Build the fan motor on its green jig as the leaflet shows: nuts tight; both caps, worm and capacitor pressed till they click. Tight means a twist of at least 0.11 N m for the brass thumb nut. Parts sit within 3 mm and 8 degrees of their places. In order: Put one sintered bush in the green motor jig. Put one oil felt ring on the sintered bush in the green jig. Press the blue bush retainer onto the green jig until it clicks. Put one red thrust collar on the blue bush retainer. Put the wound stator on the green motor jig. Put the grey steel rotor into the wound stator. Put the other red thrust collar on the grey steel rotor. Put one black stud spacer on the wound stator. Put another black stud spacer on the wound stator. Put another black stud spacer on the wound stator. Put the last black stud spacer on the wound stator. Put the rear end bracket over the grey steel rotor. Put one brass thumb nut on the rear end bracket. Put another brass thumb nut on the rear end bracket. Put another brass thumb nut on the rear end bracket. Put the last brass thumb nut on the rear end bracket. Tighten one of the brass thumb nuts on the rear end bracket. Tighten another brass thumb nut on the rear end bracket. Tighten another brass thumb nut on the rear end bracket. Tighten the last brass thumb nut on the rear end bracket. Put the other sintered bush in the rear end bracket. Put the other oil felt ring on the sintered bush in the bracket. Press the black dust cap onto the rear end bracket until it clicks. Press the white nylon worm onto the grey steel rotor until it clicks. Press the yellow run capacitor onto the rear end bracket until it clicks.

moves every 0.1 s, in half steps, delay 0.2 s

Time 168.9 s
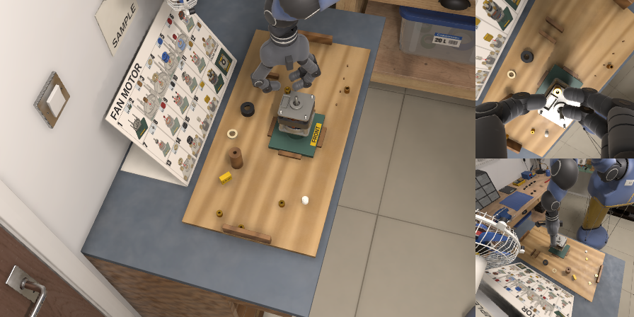C560 R502787455499600500597501526025t500475659i515523660m485523660e608656465

R491518390500466498500e453516484
R493540392500466498500
R494562395500466500500
R495578399498468502500
R496588403498470500500
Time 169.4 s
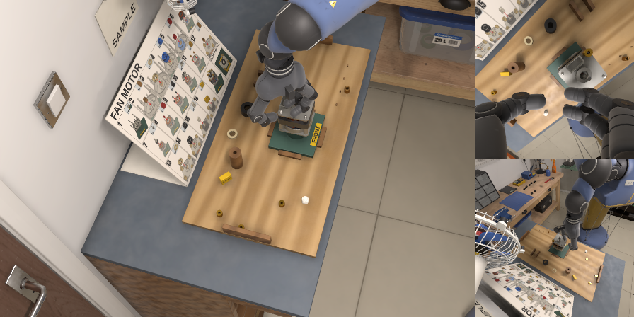C560 R499790429500600501585500552026t500475659i515524660m485524660e596657458

R496588407498472500500
R495584412496474503500
R497576421496476503500e432564495
R500564439498482502500e444564504
R499550460498488502500
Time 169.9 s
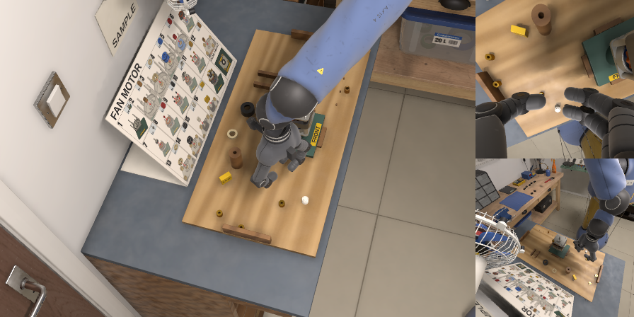C560 R497813405500600501569500573026t500475659i515524660m485524660e577667450

R500534476498492502500
R502524487498496500500
R503512495
R502502498
hold
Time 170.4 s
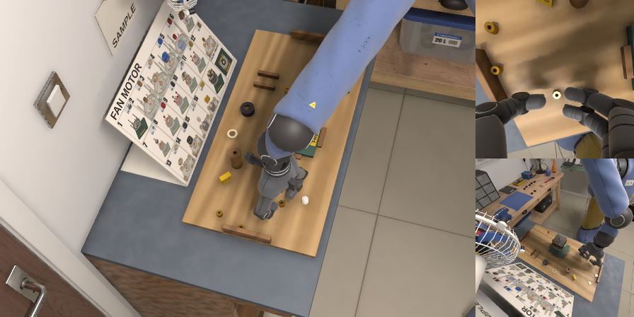C560 R496825396500600500562500578026t500475659i515524660m485524660e570673448

hold
R504510499
R504522499
R504526499
R502520500
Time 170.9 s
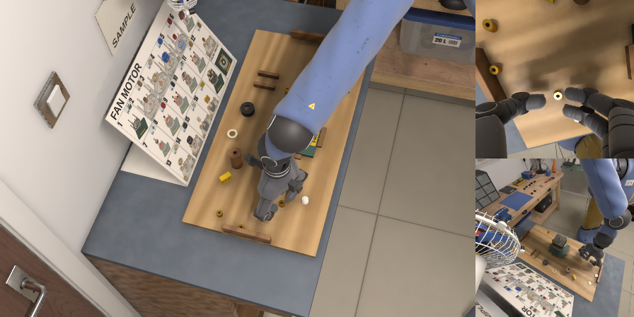C560 R496827396500600500562500578026t500475659i515524660m485524660e569674448

R504510499
hold
hold
hold
Rt500505500i500496500m500496500
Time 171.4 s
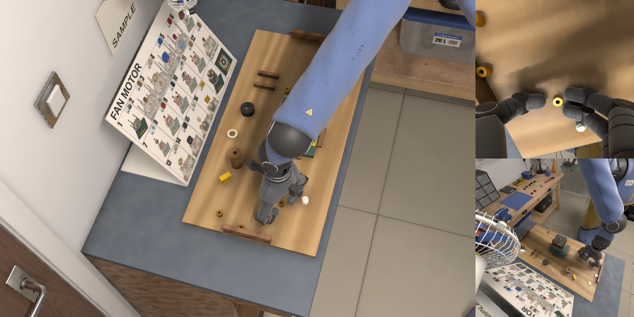C560 R496831396500600500562500578026t500475659i515524660m485524660e568676448

Rt500506500i500495500m500495500
Ri500495500m500495500
Rt500503500i500495500m500495500
Rt500502500i500495500m500495500
Rt500503500i500495500m500495500
